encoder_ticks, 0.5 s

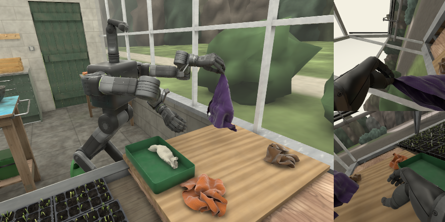R joints 96 8 -122 120 -144 113 30, 455 -54 921, 79 26 -55, 31 -95 0, 50, tips 15 14 124, 21 79 125, 4 80 125, -13 79 122, -28 82 109. L joints 87 17 -65 98 8 -86 26, 624 51 1191, 71 41 -58, -71 47 -53, 0, tips 14 -41 125, 22 -52 126, 4 -52 125, -13 -47 122, -28 -49 109. Torso joints 281. Base. Camera 743 -998 1379, -35 86 -36, 93 37 -4
3138,2145,659,3417,404,3330,2385,50,15,14,124,21,79,125,4,80,125,-13,79,122,-28,82,109,3039,2239,1312,3167,2141,1065,2340,0,14,-41,125,22,-52,126,4,-52,125,-13,-47,122,-28,-49,109,281,0,0,2048

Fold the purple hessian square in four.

3157,2118,654,3385,446,3322,2407,42,15,18,124,21,76,126,4,77,126,-13,75,122,-28,77,109,3042,2219,1305,3151,2126,1048,2349,0,16,-53,121,21,-44,123,5,-48,124,-12,-47,122,-28,-49,109,281,0,0,2048
